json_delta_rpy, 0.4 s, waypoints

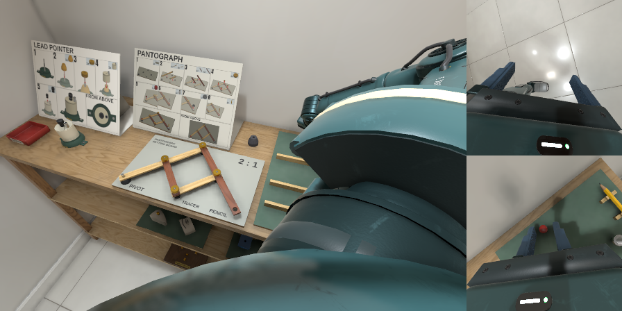R 255 -715 892, -2 -56 -83, -100 4 0, 35. L 200 254 547, -31 47 -82, 92 -6 -38, 110. Base. Head -48 46. Camera 82 -60 1426, 46 -52 -72, -75 -66 0

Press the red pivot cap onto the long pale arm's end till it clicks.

{"right": {"position": {"x": 5.0, "y": -7.1, "z": -16.9}, "rotation": {"roll": -0.3, "pitch": 0.4, "yaw": 0.0}}, "left": {"position": {"x": 0.0, "y": -0.1, "z": 0.0}}, "base": {"forward": -0.1, "left": 0.0, "turn_left": 0.0}}
